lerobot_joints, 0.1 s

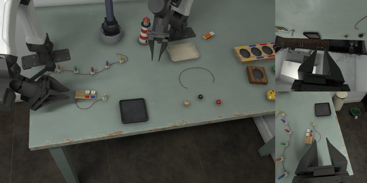R joints -21 5 121 61 43 70, 341 -244 116, 19 71 -68, 98 -12 15, 32. L joints 53 -33 142 23 111 15, 265 112 112, 70 -33 -63, 47 88 5, 23. Camera 873 -215 874, -52 23 -83, 30 95 7
{"right_j1.pos": -20.7, "right_j2.pos": 4.6, "right_j3.pos": 120.9, "right_j4.pos": 60.8, "right_j5.pos": 43.4, "right_j6.pos": 69.6, "right_grip.pos": 42, "left_j1.pos": 53.0, "left_j2.pos": -32.9, "left_j3.pos": 142.0, "left_j4.pos": 23.3, "left_j5.pos": 111.0, "left_j6.pos": 14.6, "left_grip.pos": 30}

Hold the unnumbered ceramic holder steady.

{"right_j1.pos": -14.3, "right_j2.pos": 8.8, "right_j3.pos": 115.5, "right_j4.pos": 62.8, "right_j5.pos": 46.2, "right_j6.pos": 68.5, "right_grip.pos": 42, "left_j1.pos": 57.7, "left_j2.pos": -24.9, "left_j3.pos": 137.8, "left_j4.pos": 20.4, "left_j5.pos": 112.8, "left_j6.pos": 17.2, "left_grip.pos": 30}
